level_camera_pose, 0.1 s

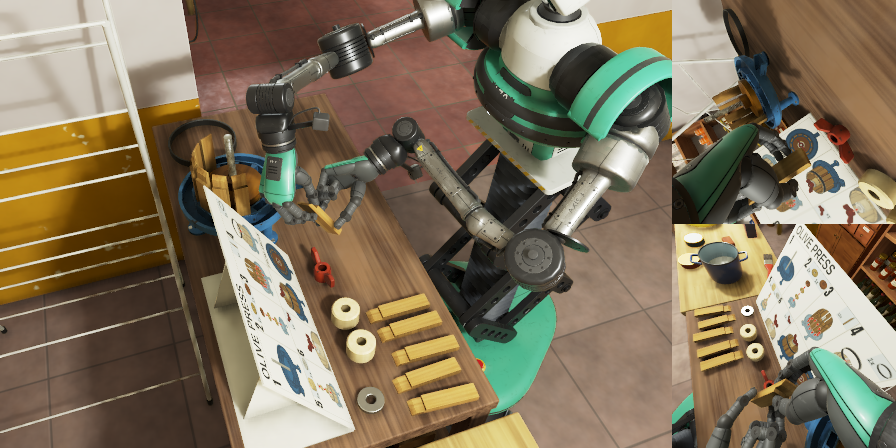R -27 826 787, 48 85 20, -37 41 -83, 10, tips 15 34 124, 24 59 126, 7 59 125, -10 41 57, -22 41 51. L 7 877 805, -38 42 -83, 79 -32 -53, 34, tips 15 -23 124, 24 -72 125, 6 -71 125, -10 -41 61, -21 -40 56. Base. Camera 1018, 2 74 67, 100 -2 0
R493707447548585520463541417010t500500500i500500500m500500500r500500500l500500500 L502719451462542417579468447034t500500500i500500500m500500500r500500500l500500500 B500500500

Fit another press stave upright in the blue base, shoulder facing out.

R493707447548585520463541417000t501508497i499494498m500497499r500501499l500500499 L502719452462542417579468447036t500501500m500499500r500502503l500500502
